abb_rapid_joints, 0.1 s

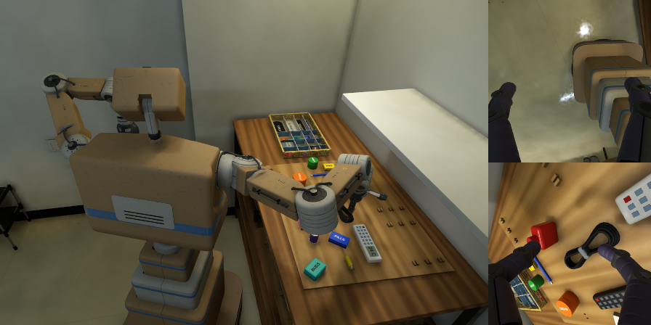R joints 75 140 -69 117 -54 14 -76, 182 -661 116, 53 -20 -82, -74 35 -57, 69, tips 0 -43 146, 0 42 146. L joints 129 45 -101 132 -84 27 -93, 306 270 95, 0 0 -100, 0 -100 0, 126, tips 0 75 146, 0 -74 147. Torso joints 345. Base. Camera -693 -421 882, 78 16 -60, 20 -98 1
T_ROB_R: MoveAbsJ [75.0,140.1,-69.2,116.8,-54.1,13.7,-76.3], vmax, fine, tool0;
T_ROB_R: g_MoveTo 68.7;
T_ROB_R: Set_thumb [0.0,-43.0,146.1];
T_ROB_R: Set_index [0.0,42.3,146.5];
T_ROB_L: MoveAbsJ [128.9,44.7,-100.7,132.5,-83.6,27.1,-92.8], vmax, fine, tool0;
T_ROB_L: g_MoveTo 126.1;
T_ROB_L: Set_thumb [0.0,74.6,146.0];
T_ROB_L: Set_index [0.0,-74.0,146.6];
Set_torso [345.2];
Set_base [0.0,0.0,0.0];

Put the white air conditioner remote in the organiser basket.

T_ROB_R: MoveAbsJ [77.7,141.4,-75.6,105.4,-54.1,25.2,-77.5], vmax, fine, tool0;
T_ROB_R: g_MoveTo 68.9;
T_ROB_R: Set_thumb [0.0,-43.4,146.1];
T_ROB_R: Set_index [0.0,42.1,146.6];
T_ROB_L: MoveAbsJ [128.9,44.6,-100.8,132.4,-83.6,27.0,-92.8], vmax, fine, tool0;
Set_base [-0.1,0.0,0.0];
